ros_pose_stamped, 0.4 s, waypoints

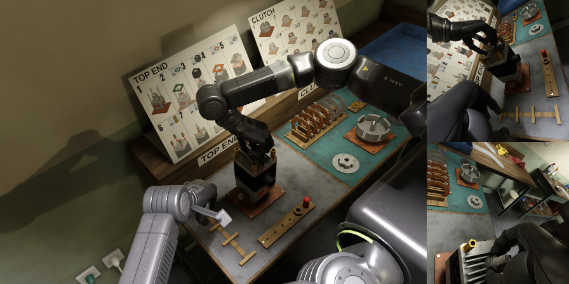R 425 4 1083, 0 0 -100, -64 -77 0, 27, tips 15 26 124, 24 67 125, 6 68 125, -10 40 66, -21 39 60. L 339 238 1092, 0 0 -100, -50 87 0, 13, tips 15 -27 124, 15 -67 125, 7 -44 74, -10 -40 66, -22 -39 59. Base. Camera -42 435 1787, 58 -37 -72, -62 -78 -10
right_pose: {position: {x: 0.4253, y: 0.0040, z: 1.0829}, orientation: {x: -0.939, y: 0.343, z: -0.002, w: 0.000}}
right_gripper: {position: 0.0271}
right_thumb: {thumb_x: 0.0150, thumb_y: 0.0257, thumb_z: 0.1241}
right_index: {index_x: 0.0242, index_y: 0.0672, index_z: 0.1253}
right_middle: {middle_x: 0.0063, middle_y: 0.0683, middle_z: 0.1255}
right_ring: {ring_x: -0.0097, ring_y: 0.0400, ring_z: 0.0663}
right_little: {little_x: -0.0215, little_y: 0.0386, little_z: 0.0596}
left_pose: {position: {x: 0.3385, y: 0.2378, z: 1.0919}, orientation: {x: -0.259, y: 0.966, z: -0.001, w: 0.000}}
left_gripper: {position: 0.0128}
left_thumb: {thumb_x: 0.0146, thumb_y: -0.0274, thumb_z: 0.1242}
left_index: {index_x: 0.0151, index_y: -0.0667, index_z: 0.1254}
left_middle: {middle_x: 0.0065, middle_y: -0.0437, middle_z: 0.0744}
left_ring: {ring_x: -0.0103, ring_y: -0.0404, ring_z: 0.0660}
left_little: {little_x: -0.0217, little_y: -0.0395, little_z: 0.0592}
base: {forward: 0.0000, left: 0.0000, turn_left: 0.000}

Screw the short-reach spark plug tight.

right_pose: {position: {x: 0.4246, y: 0.0036, z: 1.0832}, orientation: {x: -0.939, y: 0.344, z: -0.002, w: 0.001}}
right_gripper: {position: 0.0131}
right_thumb: {thumb_x: 0.0152, thumb_y: 0.0324, thumb_z: 0.1241}
right_index: {index_x: 0.0232, index_y: 0.0586, index_z: 0.1254}
right_middle: {middle_x: 0.0063, middle_y: 0.0587, middle_z: 0.1256}
right_ring: {ring_x: -0.0098, ring_y: 0.0400, ring_z: 0.0663}
right_little: {little_x: -0.0213, little_y: 0.0386, little_z: 0.0596}
left_pose: {position: {x: 0.3378, y: 0.2379, z: 1.0920}, orientation: {x: -0.259, y: 0.966, z: -0.001, w: 0.001}}
left_gripper: {position: 0.0133}
left_thumb: {thumb_x: 0.0146, thumb_y: -0.0276, thumb_z: 0.1242}
left_index: {index_x: 0.0153, index_y: -0.0665, index_z: 0.1250}
left_middle: {middle_x: 0.0066, middle_y: -0.0440, middle_z: 0.0736}
left_ring: {ring_x: -0.0103, ring_y: -0.0404, ring_z: 0.0661}
left_little: {little_x: -0.0213, little_y: -0.0395, little_z: 0.0585}
base: {forward: 0.0001, left: -0.0002, turn_left: 0.000}
